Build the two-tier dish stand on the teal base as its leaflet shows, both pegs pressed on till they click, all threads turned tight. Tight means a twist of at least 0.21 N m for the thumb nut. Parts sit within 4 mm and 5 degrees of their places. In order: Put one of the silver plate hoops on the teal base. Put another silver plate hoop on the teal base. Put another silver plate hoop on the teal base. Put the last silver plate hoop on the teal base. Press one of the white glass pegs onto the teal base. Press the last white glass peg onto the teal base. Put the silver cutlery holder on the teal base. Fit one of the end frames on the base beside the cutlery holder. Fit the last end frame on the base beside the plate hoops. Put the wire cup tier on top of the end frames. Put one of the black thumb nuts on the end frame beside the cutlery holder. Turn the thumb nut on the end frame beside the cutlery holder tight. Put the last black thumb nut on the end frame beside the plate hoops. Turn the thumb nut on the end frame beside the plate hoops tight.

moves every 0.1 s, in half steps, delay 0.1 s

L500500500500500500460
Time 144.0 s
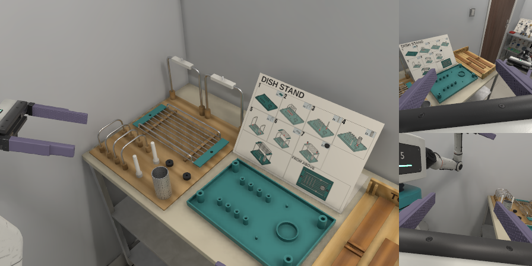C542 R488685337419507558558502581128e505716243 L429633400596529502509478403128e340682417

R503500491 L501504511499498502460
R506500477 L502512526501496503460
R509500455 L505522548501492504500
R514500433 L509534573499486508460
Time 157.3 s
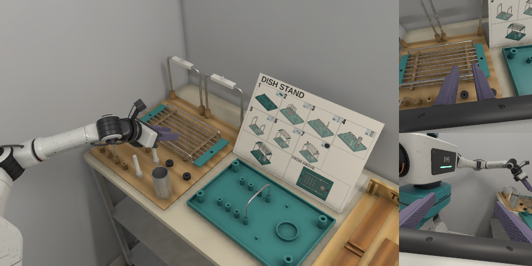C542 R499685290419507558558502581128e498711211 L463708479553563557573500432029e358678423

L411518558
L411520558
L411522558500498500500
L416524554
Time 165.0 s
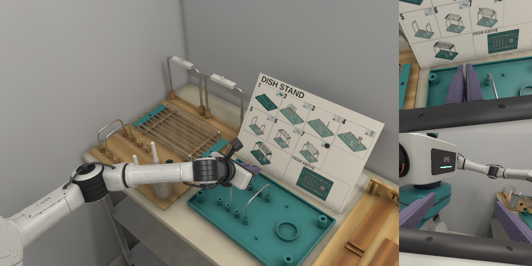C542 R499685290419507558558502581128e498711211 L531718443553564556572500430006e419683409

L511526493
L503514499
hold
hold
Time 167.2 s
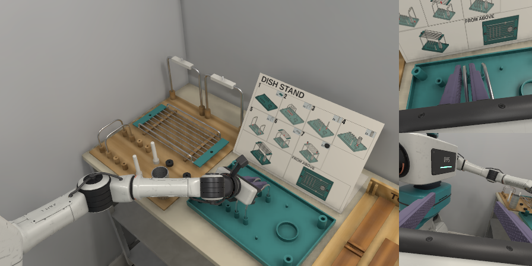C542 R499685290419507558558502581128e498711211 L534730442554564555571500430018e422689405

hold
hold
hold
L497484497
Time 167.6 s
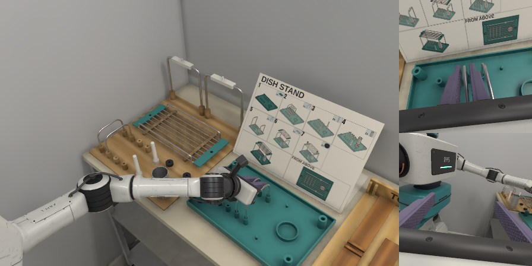C542 R499685290419507558558502581128e498711211 L534730442554564555571500430018e422689405

L494464494
L489440490
L482428490500498500511
L463434504
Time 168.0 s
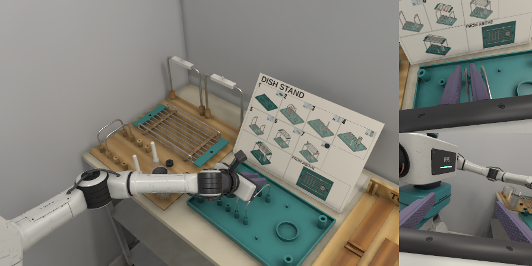C542 R499685290419507558558502581128e498711211 L532723440554563555571500430018e421686407

L440452526
L423472548
L413488557e414496547
L408498560e407496543
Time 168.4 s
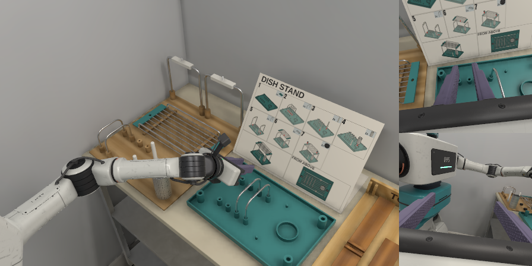C542 R499685290419507558558502581128e498711211 L520711445554563556572500430029e410682415

L408498560
L409498562500498500500
L409500562
L408502560
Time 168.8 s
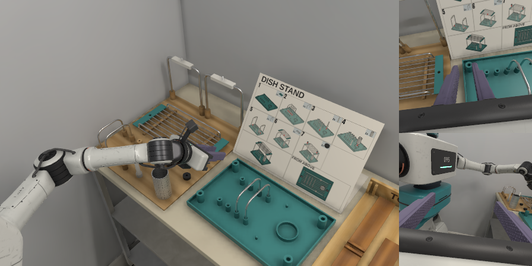C542 R499685290419507558558502581128e498711211 L500710458554563556572500431029e389682423

L408502560500498500500
L410504560
L410504560
L408502560500498500500
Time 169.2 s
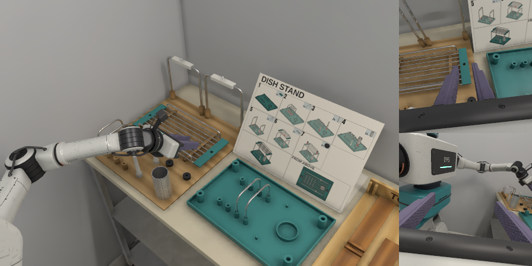C542 R499685290419507558558502581128e498711211 L479711472554563557573500431029e369681424

L408504560
L410506560
L410508560
L408508560500498500500
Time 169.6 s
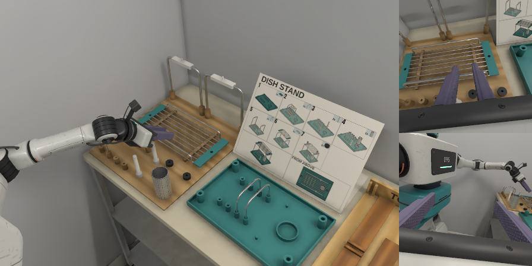C542 R499685290419507558558502581128e498711211 L459711485553563557573500432029e352679422

L408510560
L410512560
L411514558499498502500
L416512556
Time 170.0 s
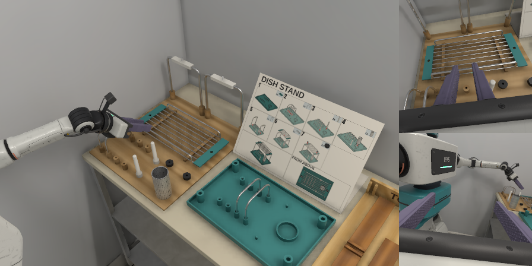C542 R499685290419507558558502581128e498711211 L438714498553562557574500432029e340676417

L425512548
L444510536
L464508524
L484504511
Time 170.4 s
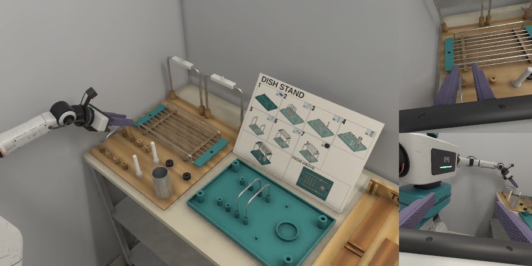C542 R499685290419507558558502581128e498711211 L422716508552563558574500433029e335673415

hold
hold
hold
L503514503
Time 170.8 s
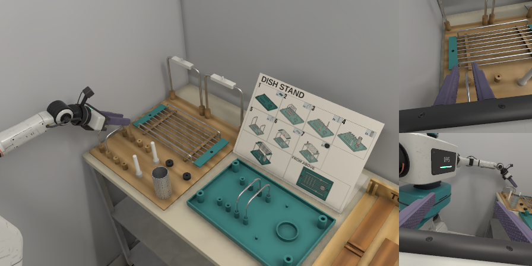C542 R499685290419507558558502581128e498711211 L419717510552563558574500433029e334673415

L504530506
R500500500 L506546508
L508552509501500498500
L508546509
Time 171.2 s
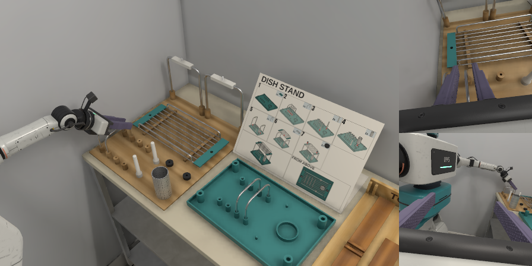C542 R499685290419507558558502581128e498711211 L421724511552563558574500433029e336675415

L506536506
L503522505
L501510503
hold
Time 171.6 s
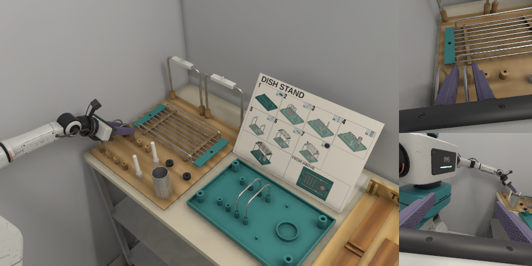C542 R499685290419507558558502581128e498711211 L422731513552562558574500433029e338677417

hold
L500500500
L500500500500500500472
hold
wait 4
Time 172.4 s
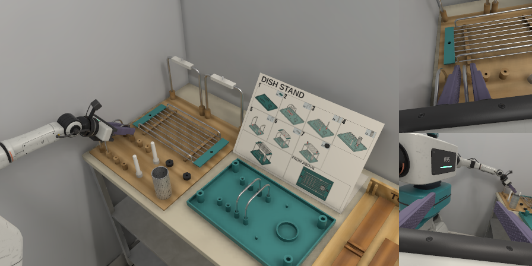C542 R499685290419507558558502581128e498711211 L422731513552563558574500433010e339677417

hold
hold
L500492500
L500478500
L500462500
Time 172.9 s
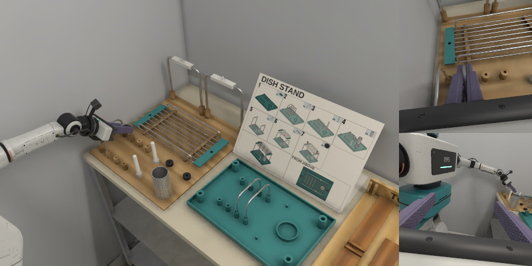C542 R499685290419507558558502581128e498711211 L422730513552562558574500433006e338677417

L501456498
L511456493
L527456484
L545454473
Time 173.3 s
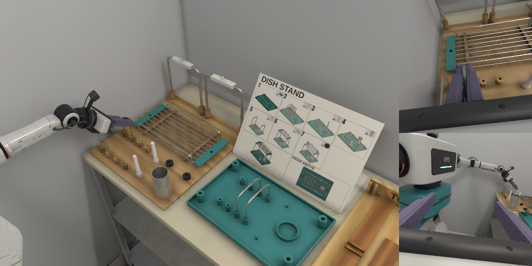C542 R499685290419507558558502581128e498711211 L423721511552562558574500433006e338676416

L563450462500502500500e518496510
L570450456e525498513
L567452457e527498513
L554462465
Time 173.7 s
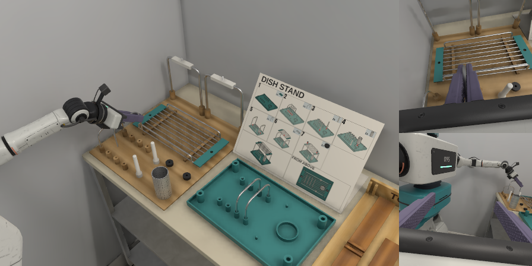C542 R499686290419507558558502581128e498711211 L437710503553563558574500432006e342675418

L537472477
L522486486
L508496494
L503498499
